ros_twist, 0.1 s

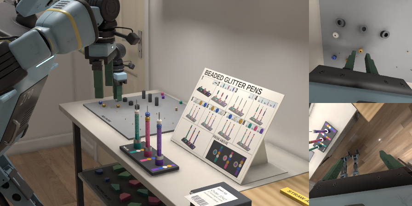R 424 -288 1133, 0 0 -100, 0 -100 0, 110. L 295 539 858, 0 0 -100, 58 -82 0, 28. Base. Camera 688 -1443 1454, -11 95 -30, 99 11 0

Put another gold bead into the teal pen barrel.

right_twist: {linear: {x: 0.000, y: 0.000, z: 0.000}, angular: {x: 0.00, y: 0.00, z: 0.00}}
right_gripper: {position: 0.110}
left_twist: {linear: {x: 0.009, y: -0.006, z: -0.001}, angular: {x: 0.00, y: 0.00, z: 0.00}}
left_gripper: {position: 0.028}
cmd_vel: {linear: {x: 0.000, y: 0.000}, angular: {z: 0.00}}
